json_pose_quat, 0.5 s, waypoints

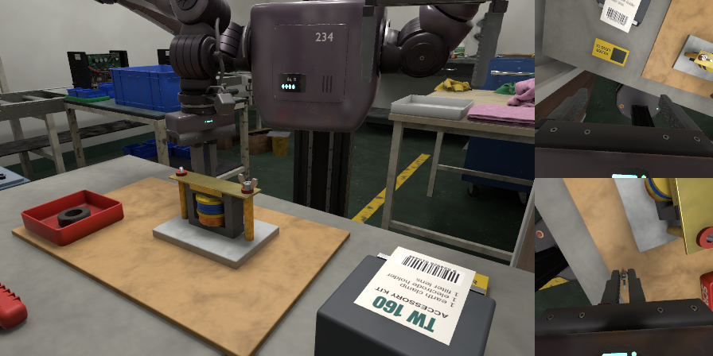R 389 -123 56, 0 0 -100, 87 -49 0, 12. L 451 210 251, 0 0 -100, 0 -100 0, 110. Base. Camera 916 186 288, -88 -32 -36, -34 94 -1
{"right": {"position": [0.389, -0.123, 0.056], "rotation": [0.002, -0.863, -0.506, 0.001], "gripper": 0.012}, "left": {"position": [0.451, 0.210, 0.251], "rotation": [0.000, -1.000, 0.000, 0.002], "gripper": 0.110}, "base": [0.000, 0.000, 0.000]}

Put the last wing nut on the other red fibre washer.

{"right": {"position": [0.433, -0.116, 0.111], "rotation": [0.002, -0.753, -0.658, 0.002], "gripper": 0.000}, "left": {"rotation": [0.000, -1.000, 0.000, 0.001]}}
